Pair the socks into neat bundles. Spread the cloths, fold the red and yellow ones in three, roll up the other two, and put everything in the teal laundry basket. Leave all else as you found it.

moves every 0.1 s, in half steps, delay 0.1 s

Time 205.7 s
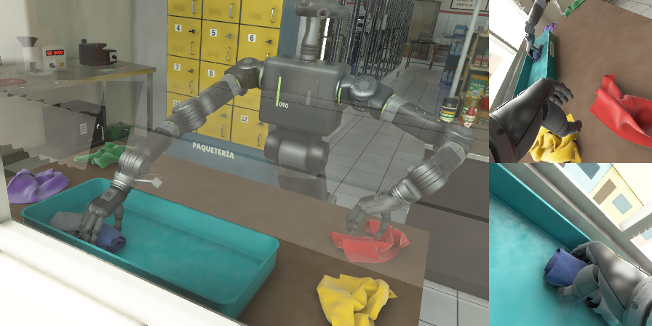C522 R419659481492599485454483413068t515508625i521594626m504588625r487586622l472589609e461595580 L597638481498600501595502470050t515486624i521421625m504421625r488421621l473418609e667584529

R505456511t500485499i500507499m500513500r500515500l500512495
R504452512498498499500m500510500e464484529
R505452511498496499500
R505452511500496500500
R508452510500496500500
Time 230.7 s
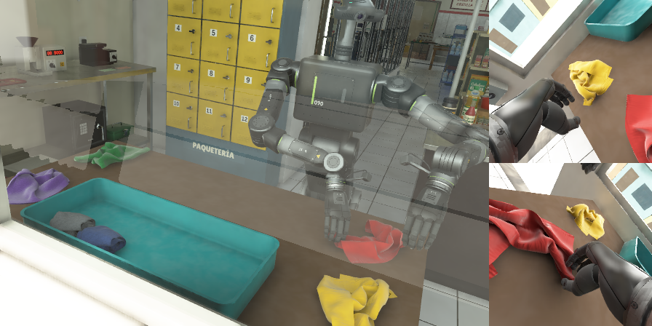C522 R588663513500600498500498400025t515526624i521565626m504566625r487565622l473570610e527606589 L620631464498600498564502577033t515477624i521429625m504429625r488428621l472426609e690587539

Rt500505500i500494500m500495500r500494500l500495500
Rt501505500i500494500m500495500r500494500l500494500
Rt501505500i500494500m500495500r500494500l500494500
Rt500505500i500494500m500495500r500494499l500494500
Rt500505500i500494500m500495500r500494499l500494499
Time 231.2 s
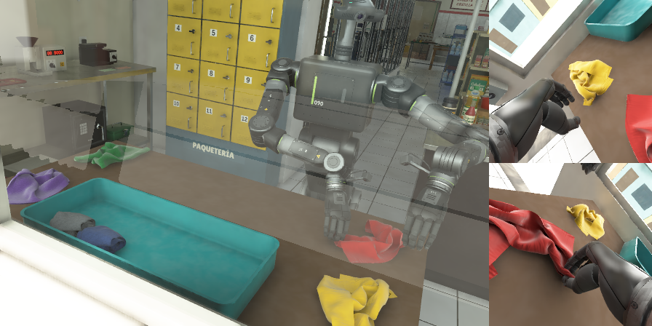C522 R588663513500600498500498400011t515532624i521557626m504558625r487555622l472561610e527606589 L620631464498600498564502577033t515477624i521429625m504429625r488428621l472426609e690587539

Rt500505500i500493499m500495500r500494500l500494499
Rt500505500i500493499m500495500r500495500l500494500
R498506503t500506500i500494499m500495500
Rt501507500m500495500l500495500
R496506502t501505499i499498499m500499499l500495500
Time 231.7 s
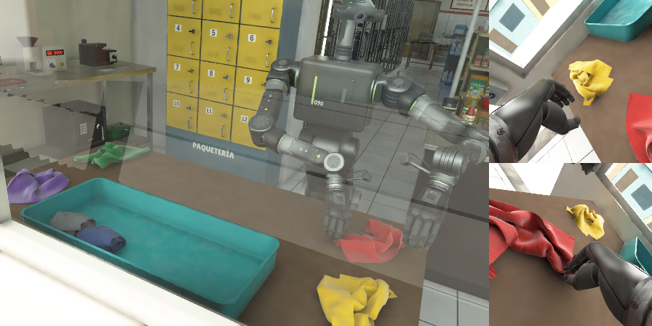C522 R588663513500600497501497400000t514535625i522550625m504551626r487548621l472553609e527606589 L620631464498600498564502577033t515477624i521429625m504429625r488428621l472426609e690587539

R496506502t502521493i498490496m500494497
Rt504534485i497483492m500490495
R496504502t506541479i497479489m501487494
hold
hold
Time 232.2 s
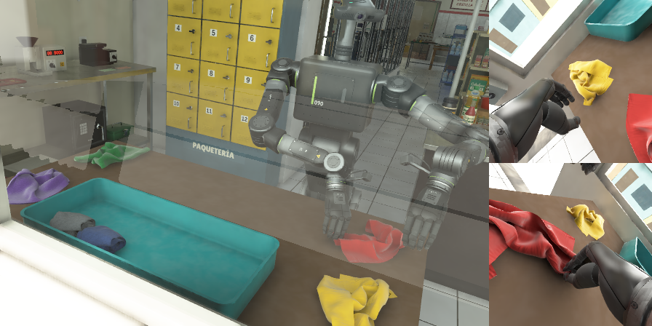C522 R588663512500600498501498400000t514538625i522549625m502549625r487547621l472548609e527607589 L620631464498600498564502577033t515477624i521429625m504429625r488428621l472426609e690587539

hold
hold
R498504503
R498506503
hold
hold
R498504503
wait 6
R493496510
R492486516
R490476525
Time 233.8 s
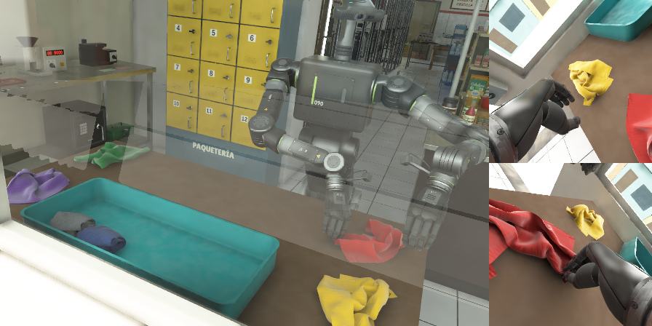C522 R588663513500600497500497400000t514539625i522550625m502549625r487547621l472548609e526607589 L620631464498600498564502577033t515477624i521429625m504429625r488428621l472426609e690587539

R490470532
R487476537500498500500
R488486540500494500500
R488494543500494500500
R487496544500494500500
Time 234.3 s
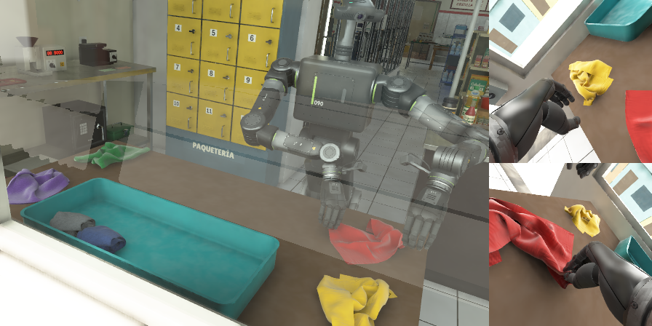C522 R585658521500600497502497400000t514539625i522550625m502549625r487547621l472548609e519607592 L620631464498600498564502577033t515477624i521429625m504429625r488428621l472426609e690587540

R487496544500494500500
R487496547500492500500e467498516
R488496550501492498500
R488496550501494498500
R487498547500494500500
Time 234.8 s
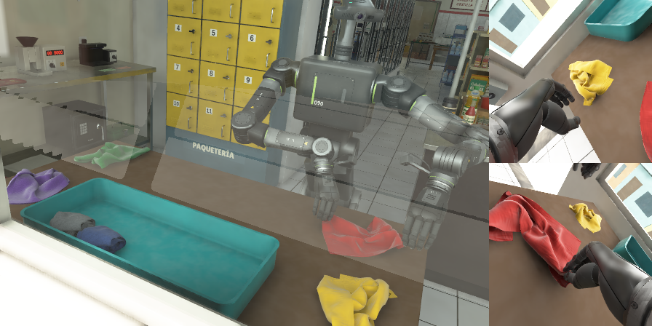C522 R582657532500600497508497400000t514539625i522550625m502549625r487547621l472548609e510607597 L620631464498600498564502577033t515477624i521429625m504429625r488428621l472426609e690587540

R488498543500494500500
R493498536
R496498524500498500500
R498498513
hold
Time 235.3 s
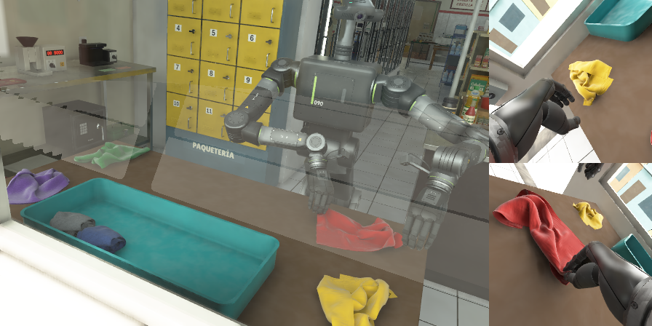C522 R580657542501600497512497401000t514539625i522550625m502549625r487547621l472548609e505609602 L620631464498600498564502577033t515477624i521429625m504429625r488428621l472426609e690587540

hold
hold
hold
L493496507500506500500r500502500l500502500
L485496512500516500500t500493499i500503499m500502499
L478498519500524500500t500499500i500501500m500502500
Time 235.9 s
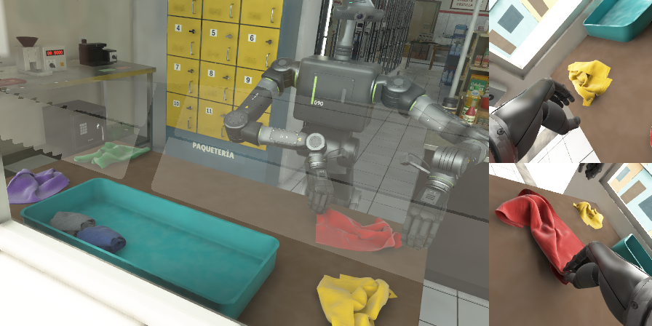C522 R580657542501600497512497401000t514539625i522550625m502549625r487547621l472548609e504609602 L619631464498600498566502575033t515477624i521429625m504429625r488429621l472427609e690587539

L470498526500530500500t500495500i500502500
L467500528500534500500t501487497i500507499m500504499
L467498528500534500500t500500501i500500501m500501500
L465500530500534500500t499505501
L467500531499534502500t499508502i500497501m500498501
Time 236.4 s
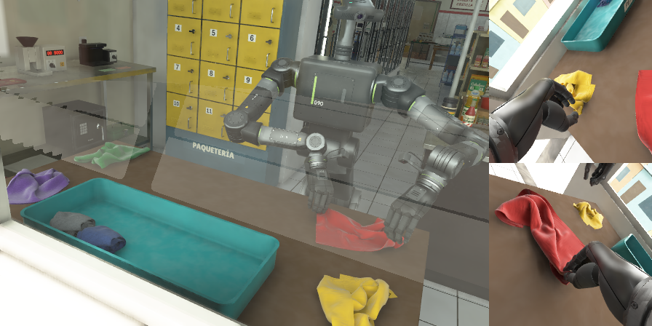C522 R580657542501600497512497401000t514539625i522550625m502549625r487547621l472548609e504609602 L611632470498600499584502553022t516469623i521433625m504432625r488430621l472428609e687589538

L466502532499534502500
L465502534500534500500
L465502534500534500500
L465502534500534500500
L466502535500534500500
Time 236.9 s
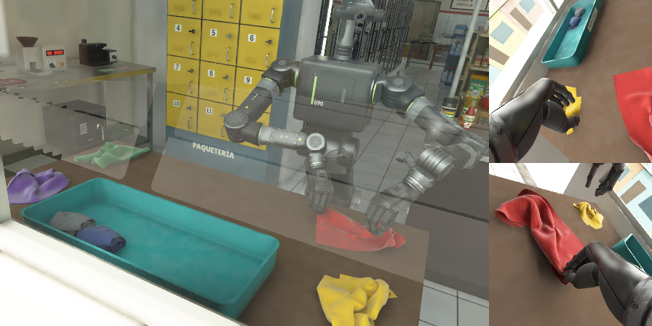C522 R580657542501600497512497401000t514539625i522550625m502549625r487547621l472548609e505609602 L603633478497600499596503528029t515475624i521432626m504431625r488430621l472428609e683591537

L466502535500534500500
L465506537500534500500
L460508541500536500500
L460510545500534500500
L459514547500534500500
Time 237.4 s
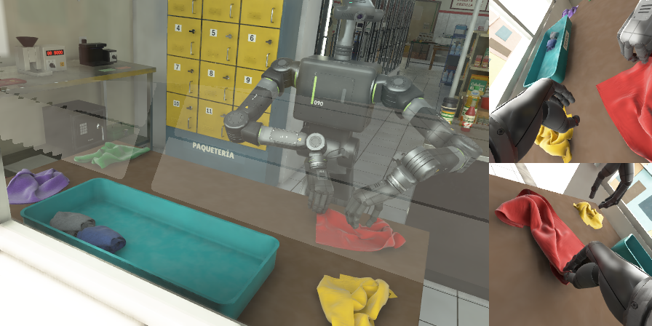C522 R580657542501600497512497401000t514539625i522550625m502549625r487547621l472548609e505609602 L593635488497600500600503493029t515475625i521432626m504431625r488430621l472428609e676594534

L458518551500534500500e470508491
L459522550500534500500
L463524547500534500500
L466530542500534500500
L472532534500530500500
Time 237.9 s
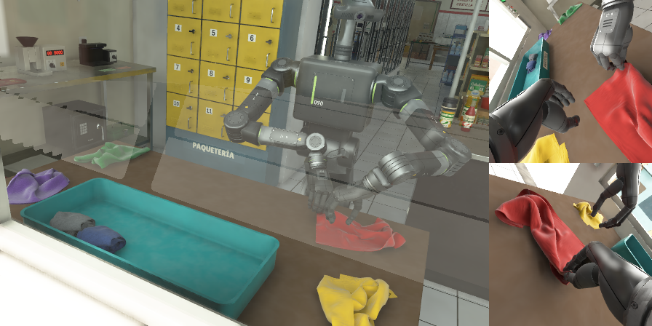C522 R580657542501600497512497401000t514539625i522550625m502549625r487547621l472548609e505609602 L583641500497600501593503463029t515475625i521432626m504431625r488430621l472428609e668597533

L477536530500526500500
L484542523500518500500
L489546517500512500500
L493540510
L494528508500504500500
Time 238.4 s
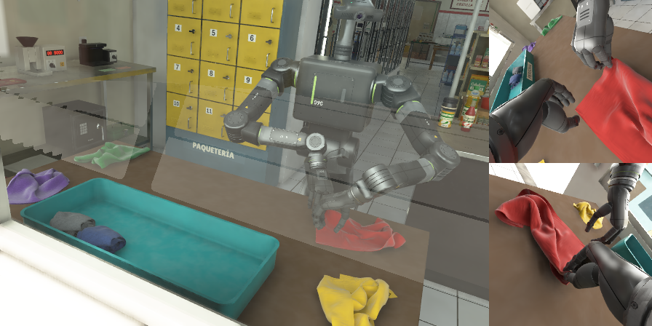C522 R580657542501600497512497401000t514539625i522550625m502549625r487547621l472548609e505609602 L578652506497600502585503447029t515475625i521432626m504431625r488430621l472428609e661602533

L498514503
L499502502
hold
hold
L501502503
L502508504
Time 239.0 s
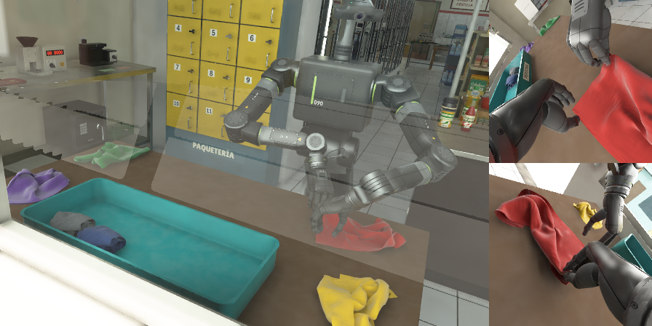C522 R580657542501600497512497401000t514539625i522550625m502549625r487547621l472548609e505609602 L578655506497600502584503446029t515475625i521432626m504431625r488430621l472428609e660604534

L504512505
L502510504
L502510504
L501510506
L501506506
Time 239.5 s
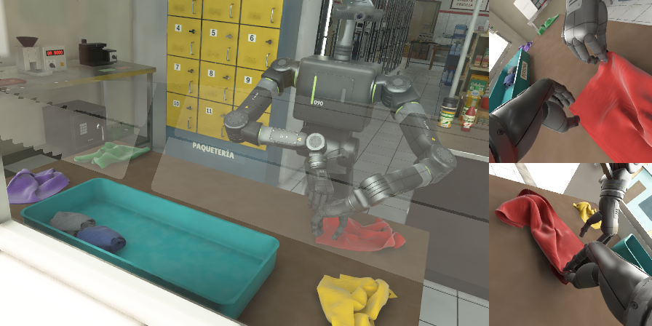C522 R580657542501600497512497401000t514539625i522550625m502549625r487547621l472548609e505609602 L579658506497600502584503446029t515475625i521432626m504431625r488430621l472428609e660605535

hold
L499498502
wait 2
L499502502
L499506502
L501510503
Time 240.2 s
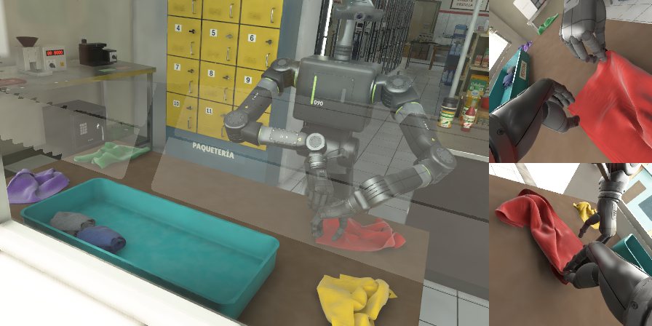C522 R580657542501600497512497401000t514539625i522550625m502549625r487547621l472548609e505609602 L579660507497600502584503446029t515475625i521432626m504431625r488430621l472428609e660605535

L499510502
L499510502
L499508502
L501510503
L501510503
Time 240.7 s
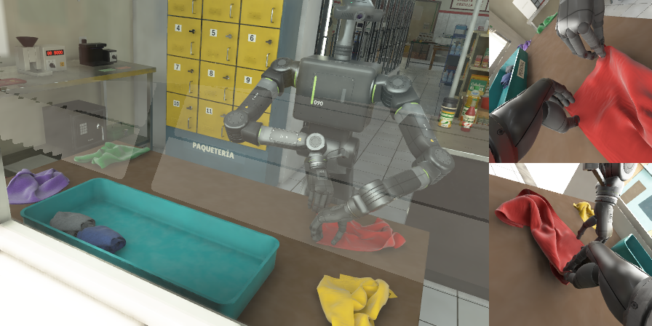C522 R580657542501600497512497401000t514539625i522550625m502549625r487547621l472548609e505609602 L579662506497600502584503446029t515475625i521432626m504431625r488430621l472428609e659607536

L501498503
Lt500501500
L499498502
hold
hold
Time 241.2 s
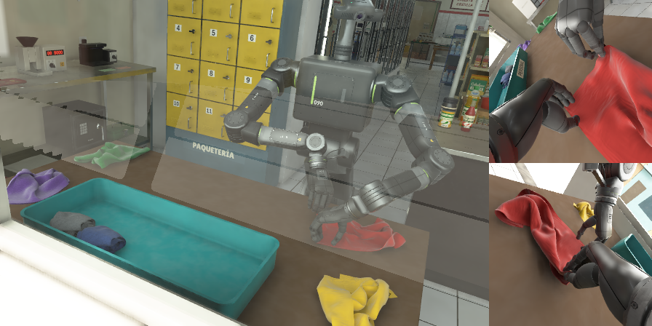C522 R580657542501600497512497401000t514539625i522550625m502549625r487547621l472548609e505609602 L579663506497600502584503446029t515475624i521432626m504431625r488430621l472428609e659607536

hold
hold
hold
L501500503
L501502503
hold
L498504503
hold
hold
L501504503
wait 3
Lt500496500i500506500m500505500r500504500l500505500
hold
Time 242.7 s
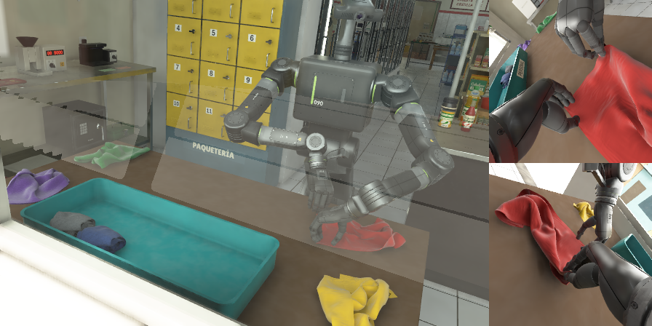C522 R580657542501600497512497401000t514539625i522550625m502549625r487547621l472548609e505609602 L579663506497600501584503446029t515475624i521432626m504431625r488430621l472428609e659607536

Lt500496500i500506500m500505500r500505500l500505500
Lt500496500i500507500m500505500r500505500l500506500
Lt500496500i500506499m500505500l500506500
Lt500496500i500507499m500505500r500505500l500506500
Lt500496500i500506500m500505500r500505500l500506500
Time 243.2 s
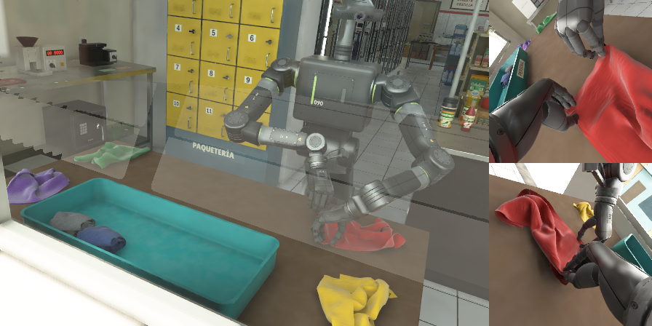C522 R580657542501600497512497401000t514539625i522550625m502549625r487547621l472548609e505609602 L579663506497600501584503446015t515470624i521441626m504439625r488438621l472437610e659607536

Lt500496500m500505500r500505500l500506500
Lt500496500i500506500m500505500r500505500l501506500
Lt500495500i500507499m500505500r500505500l501506500
L501506503t500495500i500507498m500506500r500505500l500506500
Lt500494500m500506500r500505500
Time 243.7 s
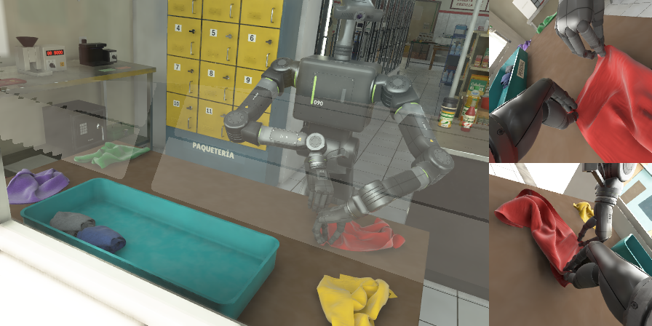C522 R580657542501600497512497401000t514539625i522550625m502549625r487547621l472548609e505609602 L579663506497600501584503446004t515466625i521448626m504446626r488445622l472446610e659607536

Lt500496500i500501500m500503500r500505500
L499504504t501484495i499508497m501504498r500505500
Lt503470487i498516492m501508495
L501504503t505461480i497521489m501511494
hold
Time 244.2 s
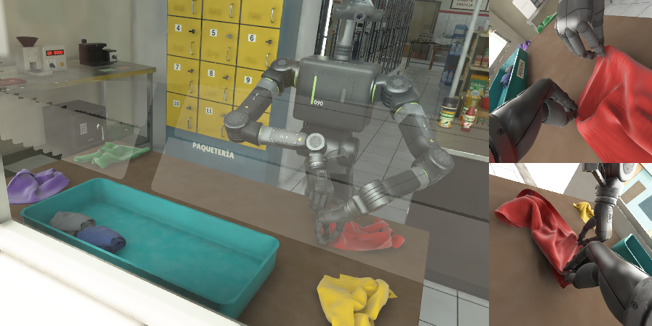C522 R580657542501600497512497401000t514539625i522550625m502549625r487547621l472548609e505609602 L579663507497600501584503446000t515463625i521452625m504451625r488453622l472450610e659607536

hold
L501504503t505465481
hold
hold
L499504502
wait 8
R499490502 L501492503
R499482502500498500500 L501476503499498497500
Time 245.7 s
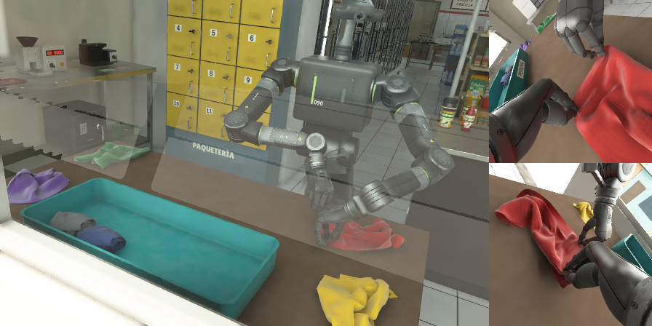C522 R580657542501600497512497401000t514539625i522550625m502549625r487547621l472548609e505609602 L579663507497600501584503446000t515460624i521454624m504451625r488453622l472450610e659607536

R499470502500496500500 L502456501
R498462503500496500500 L501440503500496500500
R497456505500496500500 L499434504500496500500
R497454505500496500500 L501434506500494500500
R498452503500492500500 L501438506500488500500
